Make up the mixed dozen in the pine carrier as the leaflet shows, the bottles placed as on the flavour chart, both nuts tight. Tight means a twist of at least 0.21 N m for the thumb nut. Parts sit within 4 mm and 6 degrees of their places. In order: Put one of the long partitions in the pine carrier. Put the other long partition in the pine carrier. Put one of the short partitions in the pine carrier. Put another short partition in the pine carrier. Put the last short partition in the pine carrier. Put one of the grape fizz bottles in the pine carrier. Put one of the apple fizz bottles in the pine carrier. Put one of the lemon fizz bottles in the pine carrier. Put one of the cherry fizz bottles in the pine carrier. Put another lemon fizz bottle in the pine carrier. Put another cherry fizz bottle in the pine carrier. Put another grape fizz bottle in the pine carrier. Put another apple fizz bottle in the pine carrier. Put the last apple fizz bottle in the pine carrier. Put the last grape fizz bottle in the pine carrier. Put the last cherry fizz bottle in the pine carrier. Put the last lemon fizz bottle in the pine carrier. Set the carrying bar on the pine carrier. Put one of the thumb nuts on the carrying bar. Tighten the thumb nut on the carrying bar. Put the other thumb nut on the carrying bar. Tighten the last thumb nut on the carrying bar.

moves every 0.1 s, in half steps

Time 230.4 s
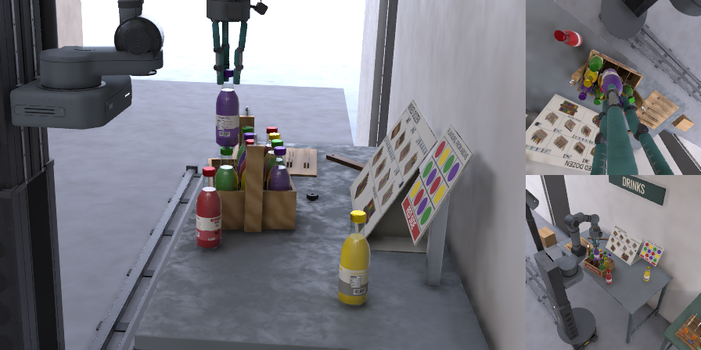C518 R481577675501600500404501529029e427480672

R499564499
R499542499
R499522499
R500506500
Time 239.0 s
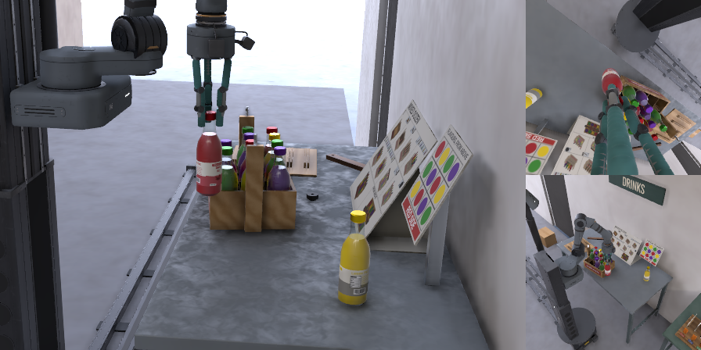C518 R473586632500600500404500529029e439481665

R507400562
R508406573
R508412582
R509418589
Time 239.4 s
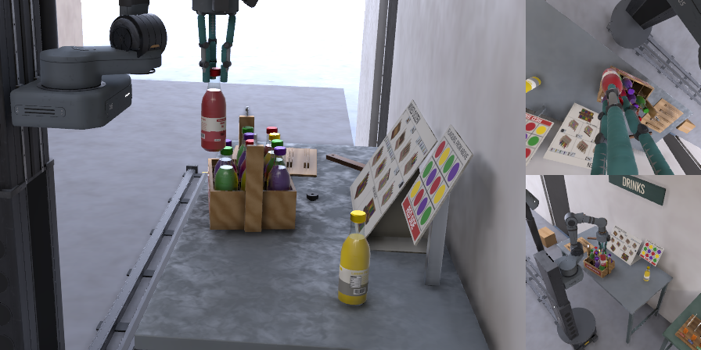C518 R475565648500600500404500529029e428480678

R511428596
R513438600
R511448607
R511464613
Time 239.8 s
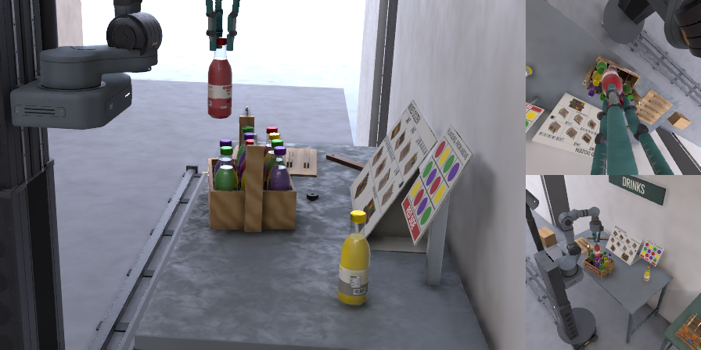C518 R477553670500600499404500529029e421480685

R511492613
R511526604
R508562579
R504594542
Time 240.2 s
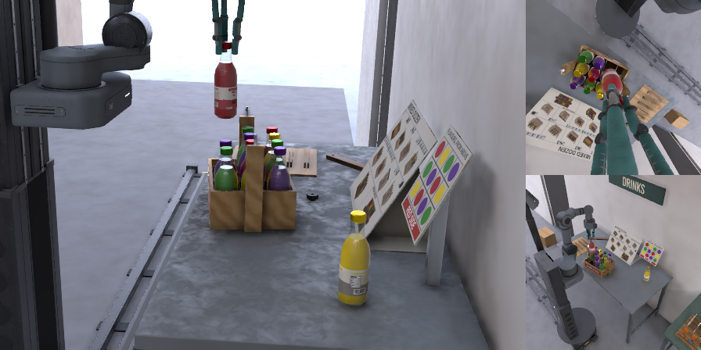C518 R479559689500600499404500529029e421480691

R502606513
R500602500
R499586499500500500500
R497568500
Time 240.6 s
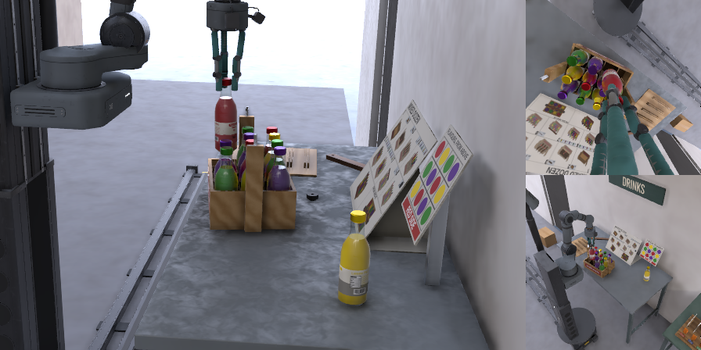C518 R480583691500600500404500529029e427481692

R499546499
R500524497
R500508497
hold
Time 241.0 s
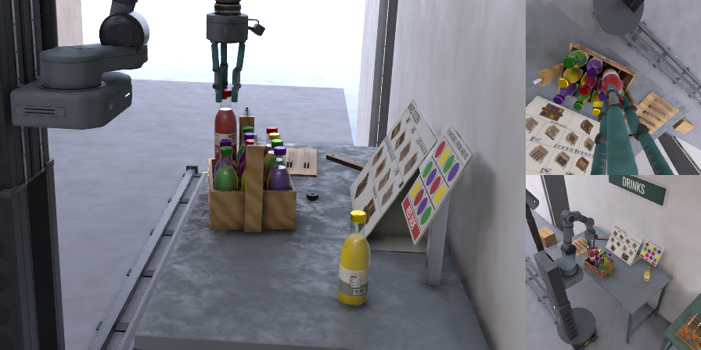C518 R480589691500600500404500529029e431481692

hold
hold
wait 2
R499510501499500501500
R497522500
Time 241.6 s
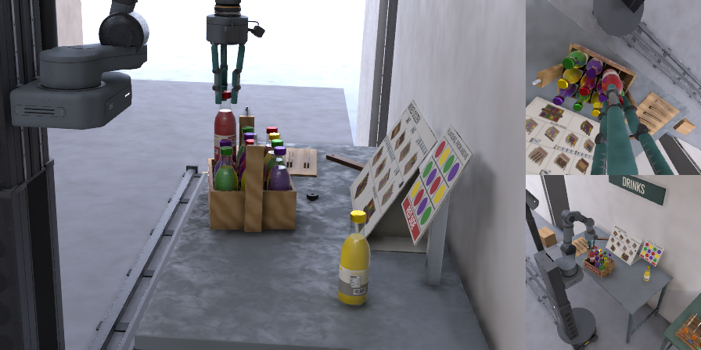C518 R480591691500600499404500529029e432482692

R497522500499500501500
R500514500
R500510500
R500510500
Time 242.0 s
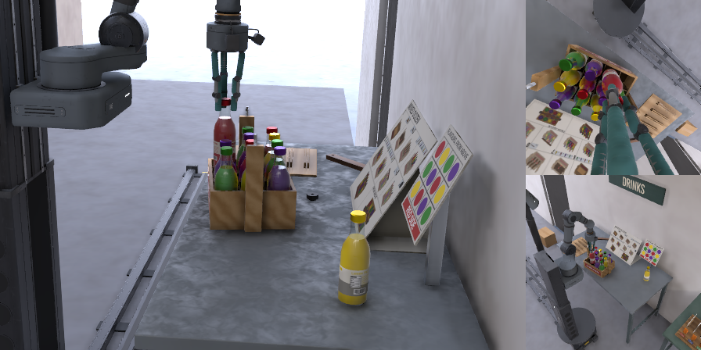C518 R480594691499600499404499529029e435482693

R500514500
R497518500
R499522501
R500528500
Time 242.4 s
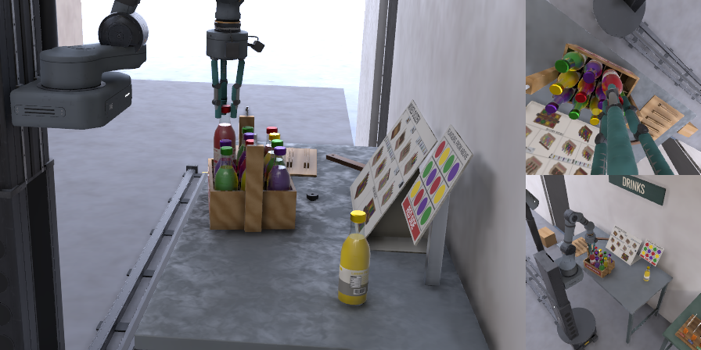C518 R480599691499600499404500529029e438483693

R499540499
R500548500
R500550500
R499546499
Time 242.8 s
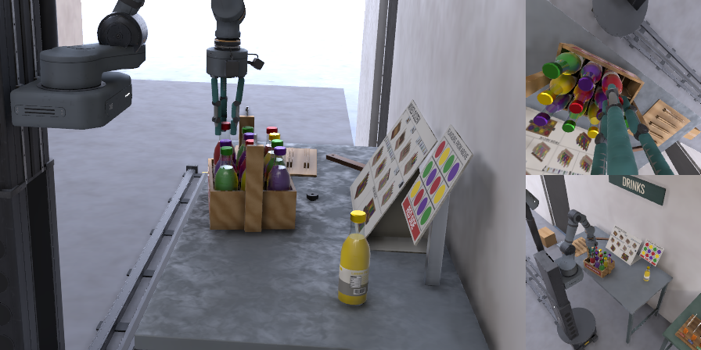C518 R480611691499600499404500529029e447487693

R499536499
R497528500
R499516501
R500508500
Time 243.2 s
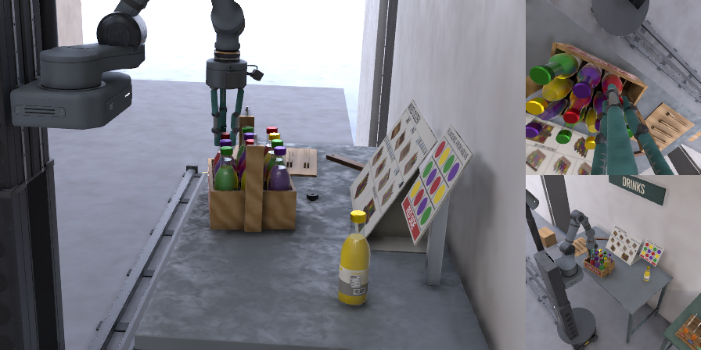C518 R479616691499600499404499529029e453490693

hold
R500502500500500500500
R500502500
hold
R500498500
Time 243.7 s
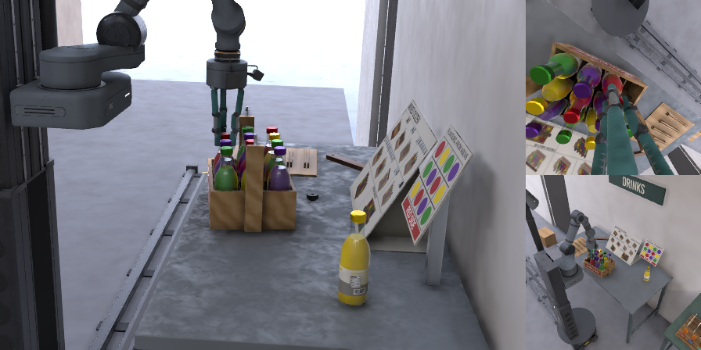C518 R479616691499600499404499529029e453490693

hold
hold
hold
R500500500500500500521
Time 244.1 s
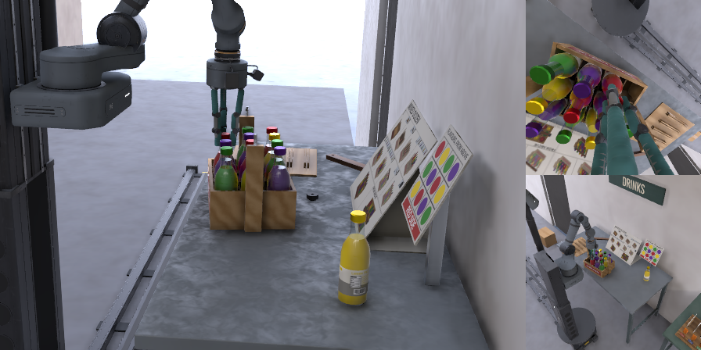C518 R480616691499600499404499529029e453490693

hold
hold
hold
hold
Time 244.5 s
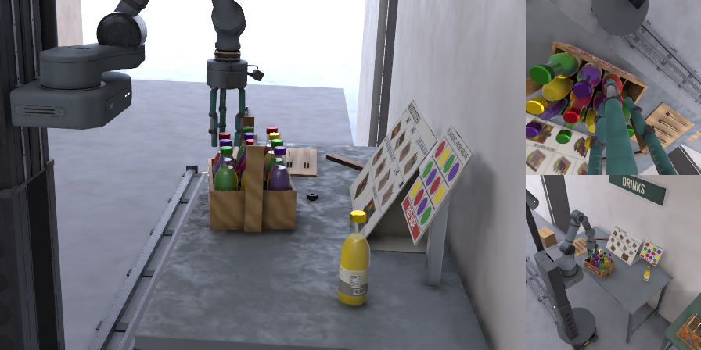C518 R480616691499600499404499529050e453490693

hold
hold
R500482500
R499460499
R505438489
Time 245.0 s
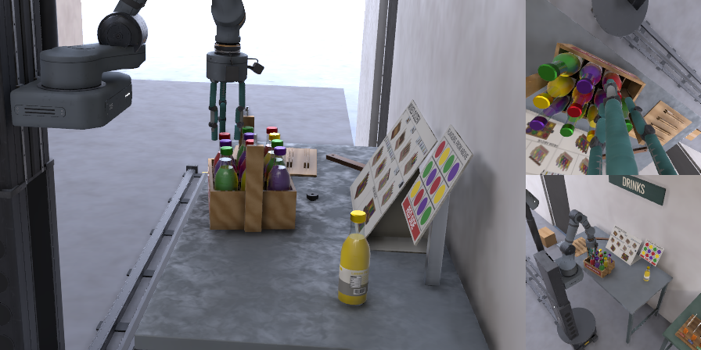C518 R479610691499600499404499529050e449488693

R512424476
R530432445500500500500
R546450414499500499500
R555466395497500497500
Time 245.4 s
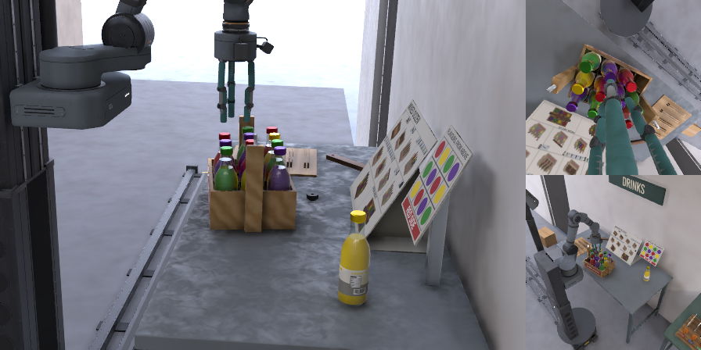C518 R487597677501600499404501529050e443484687

R559476391497500494500
R557482391497500494500
R558486390496500493500
R559490391494500492500
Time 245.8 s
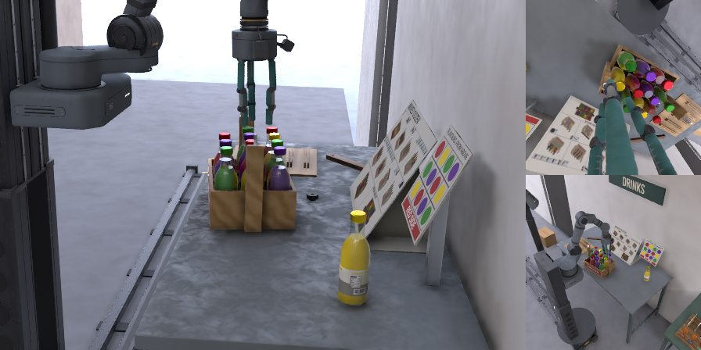C518 R500593652505600496405506529050e450485674

R559494391494500492500
R558496390494500492500
R558498390494500489500
R559502391494500489500
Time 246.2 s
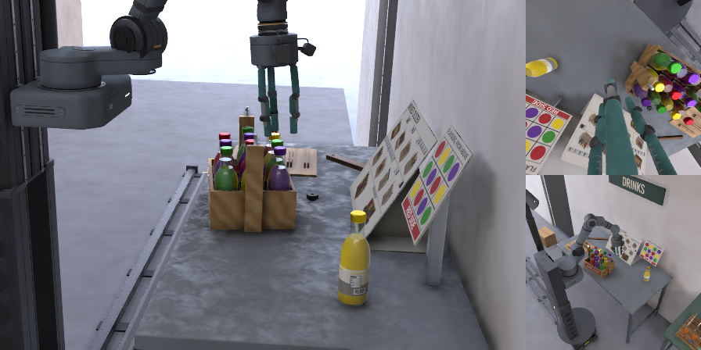C518 R512592628511599493405512529050e459489660

R559504391494500489500
R559506391494500489500
R559508391494500489500
R558512392495500490500
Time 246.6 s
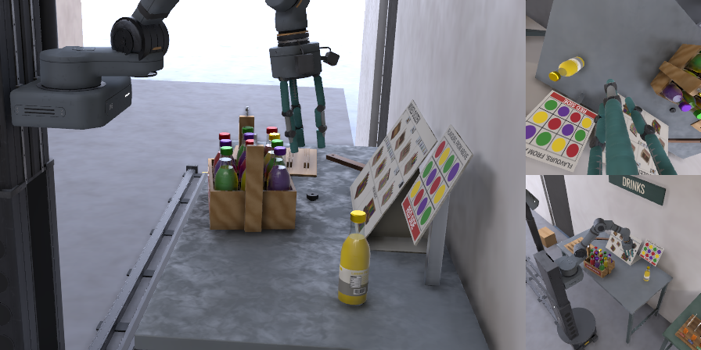C518 R525594604516598489406519528050e468495644

R558514392495500490500
R559518391495500490500
R559524394494500492500
R555530401494500492500
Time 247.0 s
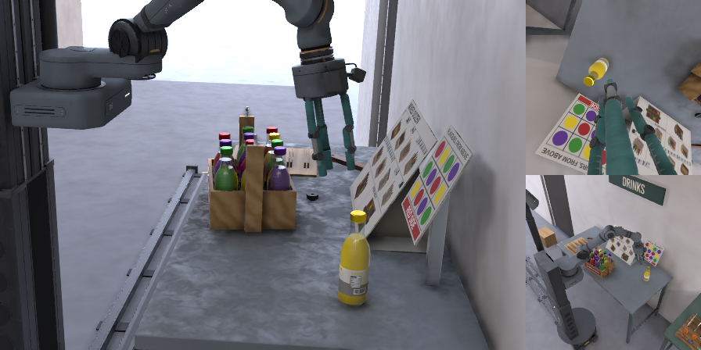C518 R537598580520597486407523528050e477508627

R550532412
R536534433
R527536454
R518528475498500496500
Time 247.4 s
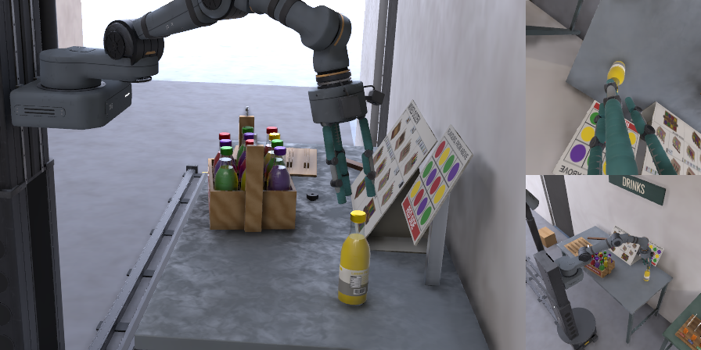C518 R544605567522597486407525528050e482522614

R510518493
hold
R501502501
hold
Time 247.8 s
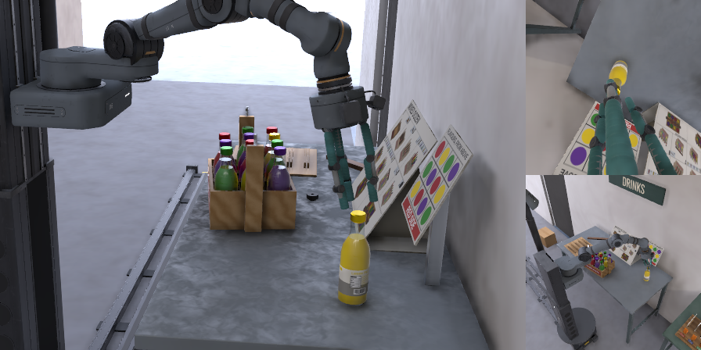C518 R545608566523596485407526527050e483524613

hold
hold
R506516500
R508534497
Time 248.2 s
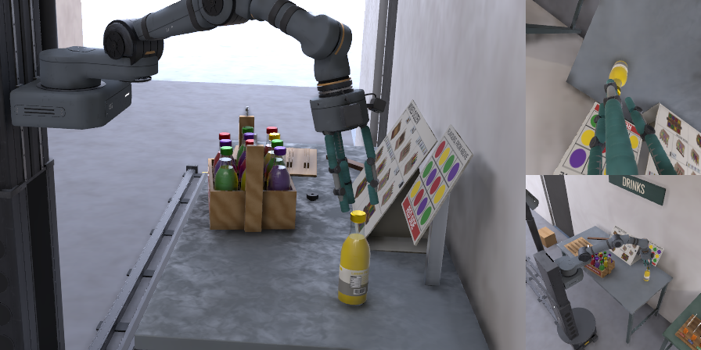C518 R545609566523596485408526527050e483525613

R510546495
R511544494
R508532497
R506520497
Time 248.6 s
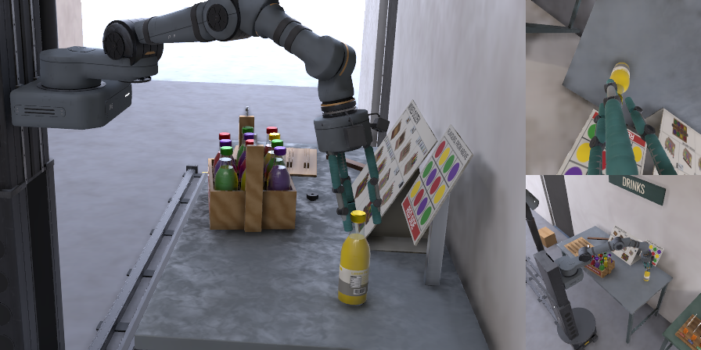C518 R547618565523596485407526527050e485532611

hold
R501502499
R500500500
hold
R500500500500500500460
R500500500500500500460
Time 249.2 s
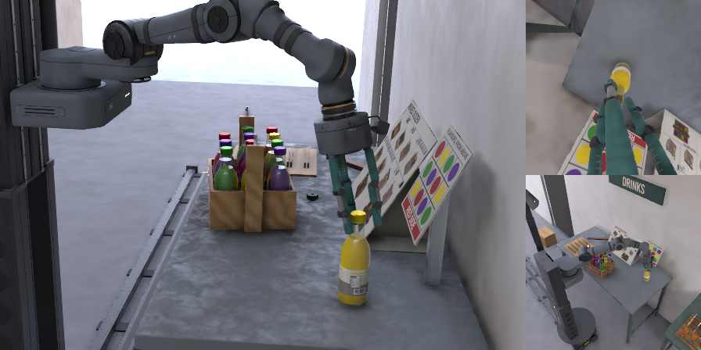C518 R547619565523596485408526527049e485533611

R500500500500500500460
R500500500500500500460
R500500500500500500465
hold
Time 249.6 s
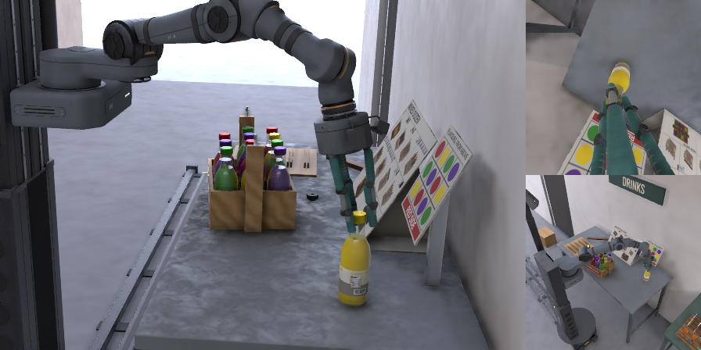C518 R547619565523596485407526527033e486533611

hold
R500490500
R497480503
R494468503
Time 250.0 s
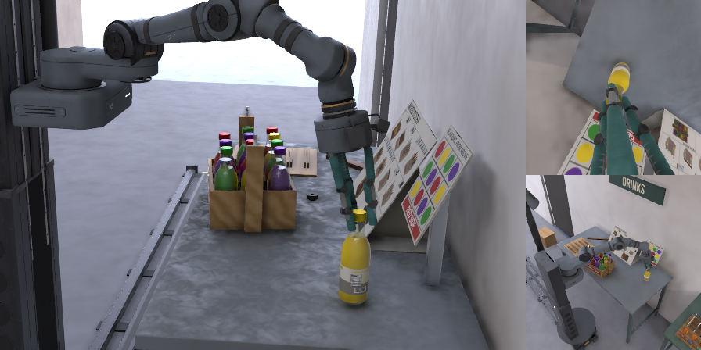C518 R547618565523596485408526528033e485531611

R492464506
R493468504
R496480502
R497490500
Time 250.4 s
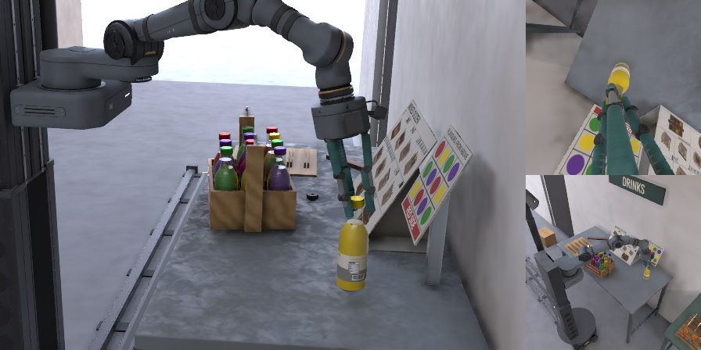C518 R546612566523596485407526527033e484527612

hold
hold
hold
hold
R483484509
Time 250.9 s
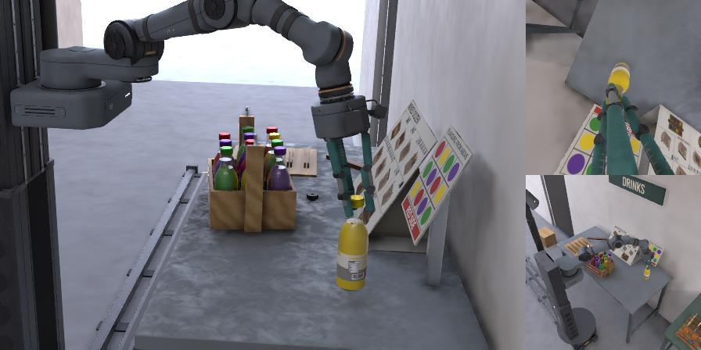C518 R546612566523596485407526527033e484527612

R462470519
R439458533501500501500
R419458545504498507500
R404460549506498511500
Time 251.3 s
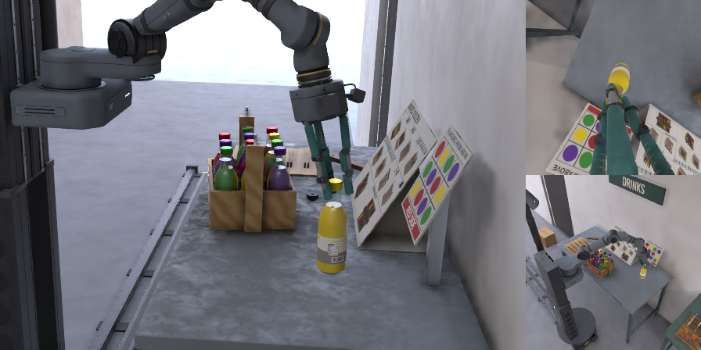C518 R534604572523596486407526527033e476512619

R395460552506498511500
R391460557507498513500
R390462558509498514500
R388466557510498515500
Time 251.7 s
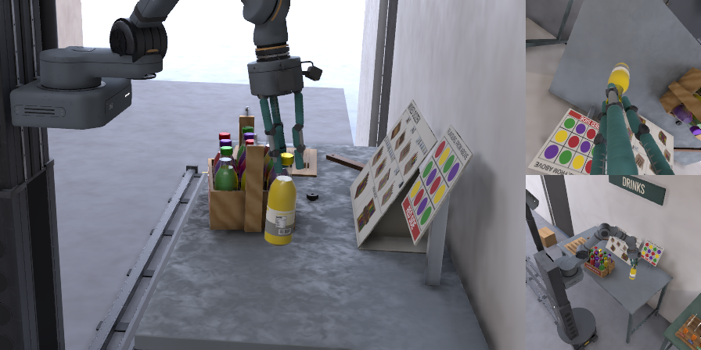C518 R510596584516598490405518527032e463497629

R388468557509496514500
R388470557509496514500
R387470558509498514500
R388472557509498514500
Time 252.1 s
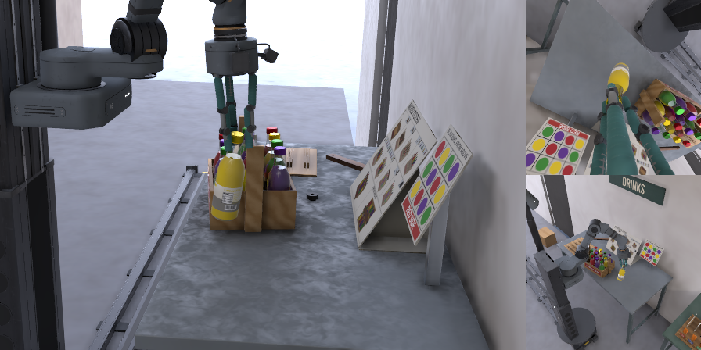C518 R486590597507600496404508525032e450487640

R393476555507498513500
R405482551507498510500
R419488542
R443498528503500506500
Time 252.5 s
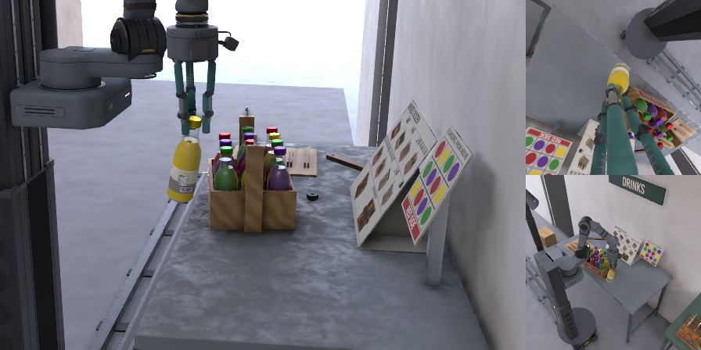C518 R465586608503600499403503524032e438481652

R462504517
R482504508
hold
hold
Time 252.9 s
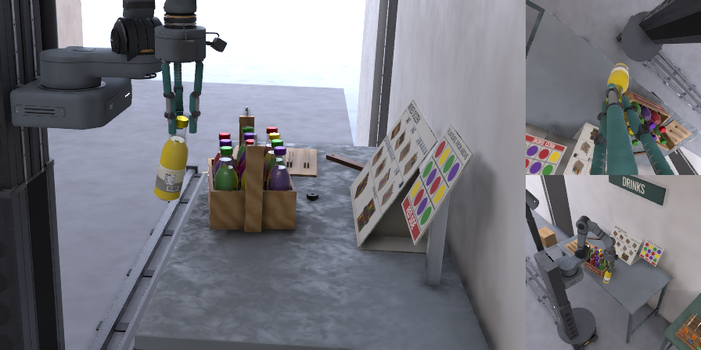C518 R460587610501600500403501524032e436481654

hold
B500502500
R500496500501500501500 B499509500
R499496501 B499519500
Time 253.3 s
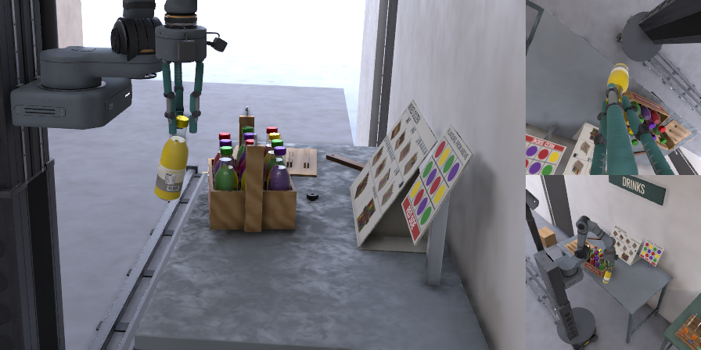C518 R460587611500600500403500524032e436481655

B500529500
B499537500
R502498504499500501500 B498545500
B498552500
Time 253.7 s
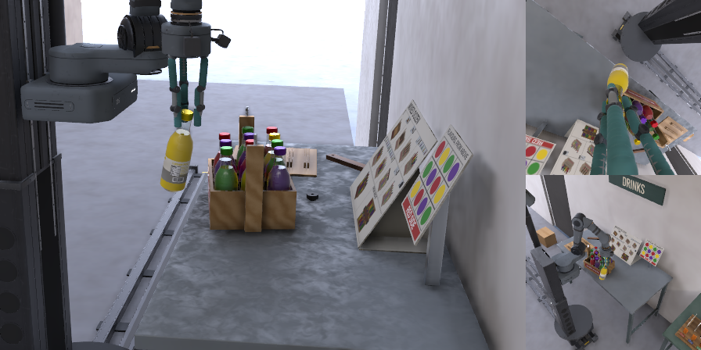C518 R461587624500600500403500524032e438481670

B498558500
B498562500
B497564500
B497566500
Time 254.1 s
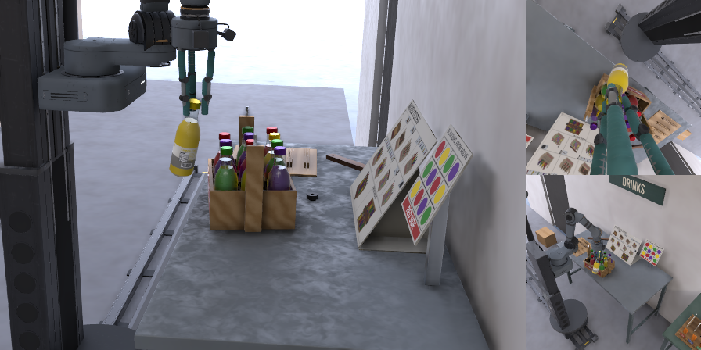C518 R463587654500600500403500524032e440481698

R497500500 B498567500
B501497500
R501498501
hold
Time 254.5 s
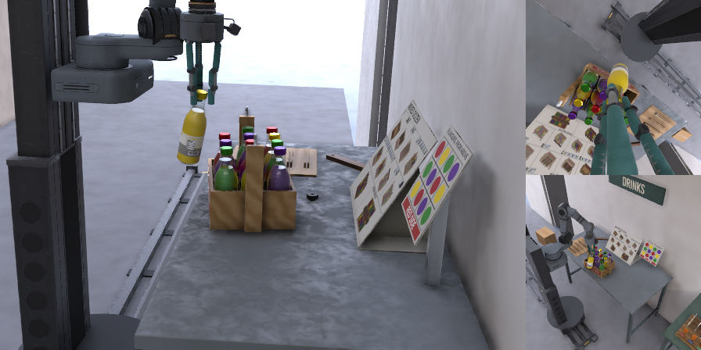C518 R465587670500600497403501524032e440481709

hold
hold
hold
hold
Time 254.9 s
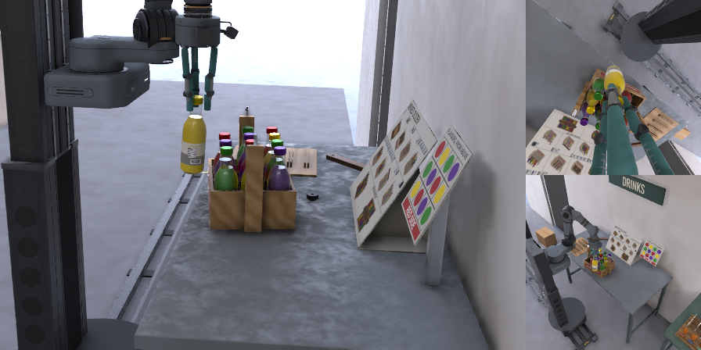C518 R464587663500600499403500524031e440481704

hold
hold
hold
R500498506 B500500500
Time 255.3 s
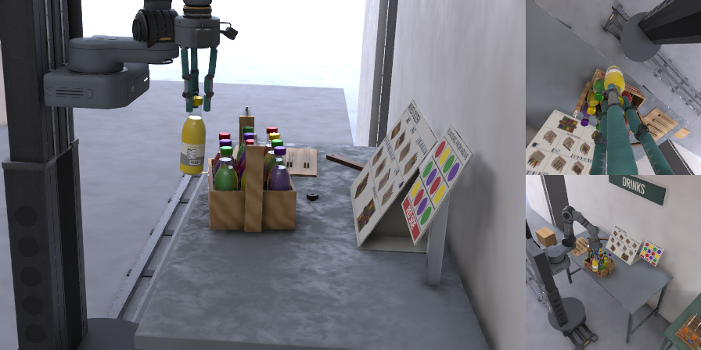C518 R464588660500600501403500524031e441481704

hold
hold
R500498500
R500498506500500500500
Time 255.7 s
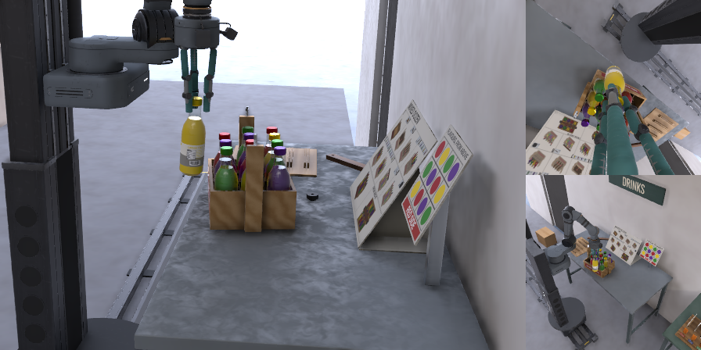C518 R464588660500600500403500524031e441481703

hold
hold
hold
hold
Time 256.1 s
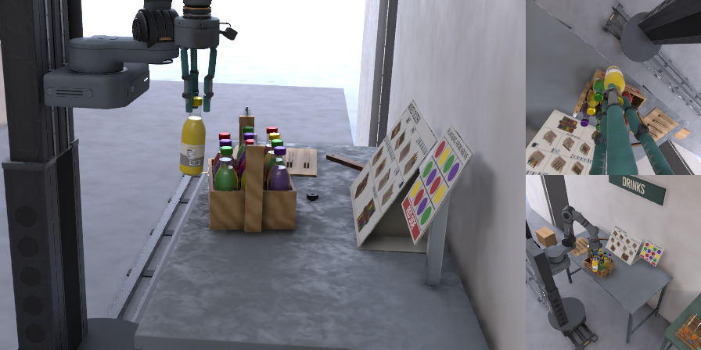C518 R464588660500600500403500524031e441481703

hold
hold
hold
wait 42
R502474504
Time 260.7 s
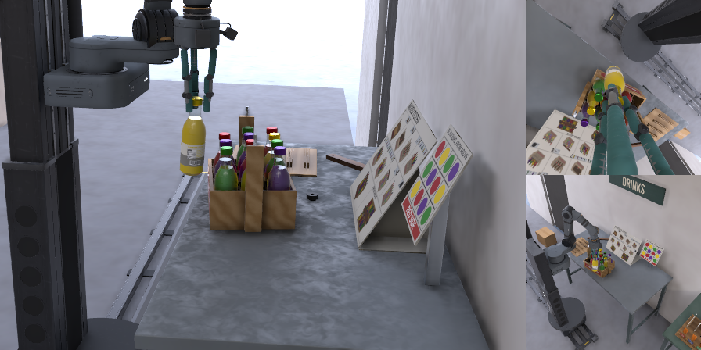C518 R464588660500600500403500524031e441481703

R505450513500502500500
R509432531500510500500
R514426549499518499500
R519424565497532497500
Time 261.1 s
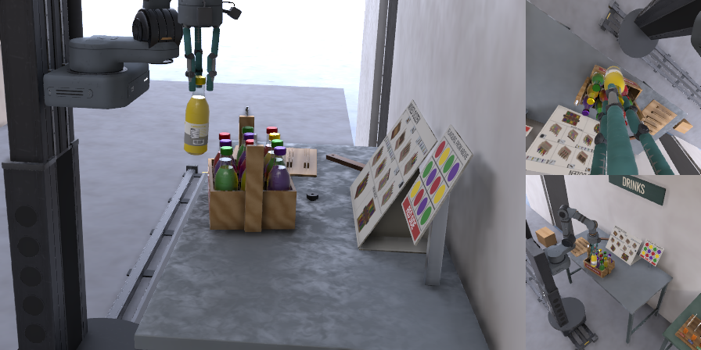C518 R466575667501600500405501531031e436480714

R523430574497544497500
R525444576497548497500e479500568
R525458573497550497500e485500563
R522466573497550497500e482500554
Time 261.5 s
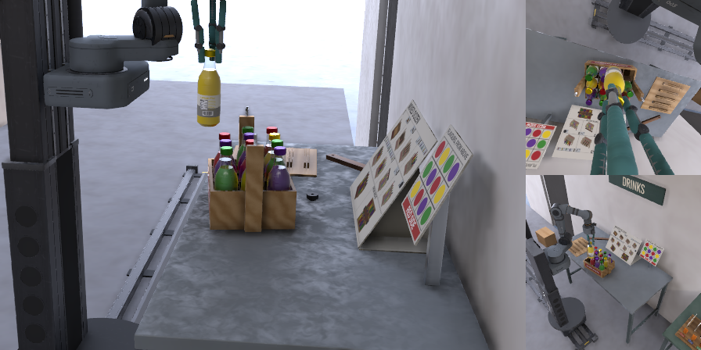C518 R471562683503600497422504563031e430480729

R520474572497548497500e481500549
R525488579497550497500e481500543
R526504583496546499500
R520542572497532500500
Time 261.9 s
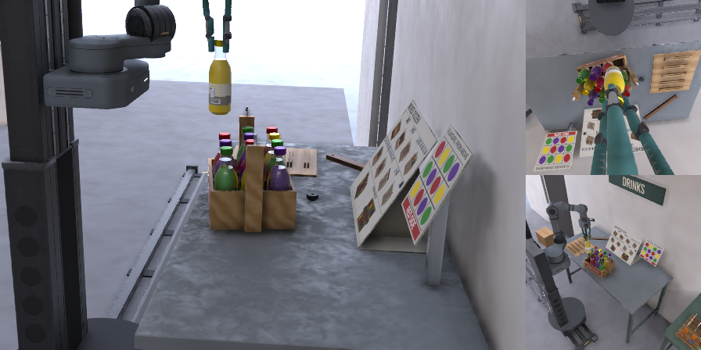C518 R476560700502600492450508586031e426480738

R514580549500516500500
R508596524
R500594506
R497576500
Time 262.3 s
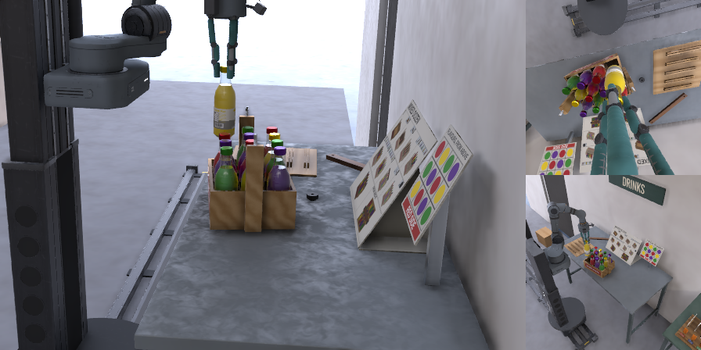C518 R479580707502600492456508590031e430481738

R499556499
R499534499
R499516499
R499504499500500500500
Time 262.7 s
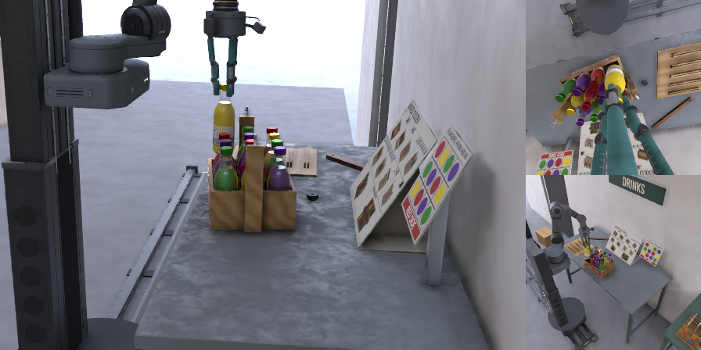C518 R479589707502600492456508590031e434481736

hold
hold
hold
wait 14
R499504499499500499500
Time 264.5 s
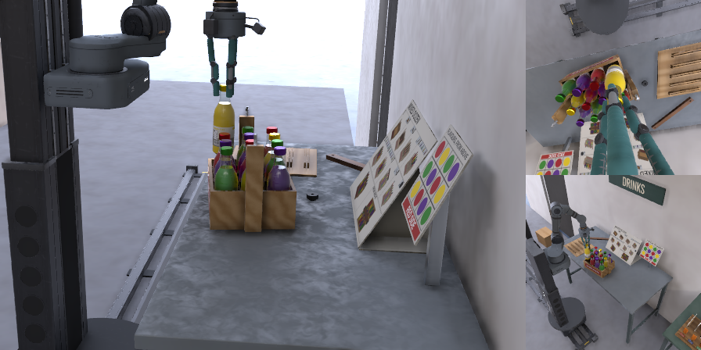C518 R478589707502600492456508590031e434481736

R499508499
R497508500499500499500
R497508500
R497508500499500499500
